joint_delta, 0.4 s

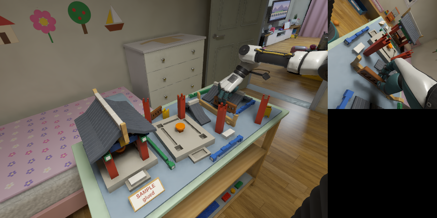R joints 23 41 60 74 -77 -95, 468 -479 110, 21 -9 -97, 38 92 0, 7, tips 15 34 124, 24 56 126, 7 57 125, -10 43 56, -22 42 51. Torso joints 436. Base. Camera 292 262 545, 51 -66 -55, -82 -57 -7

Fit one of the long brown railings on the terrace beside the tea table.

R537424572403487625493t502521492i497489496m499491496r500500500l501499501 B500500500
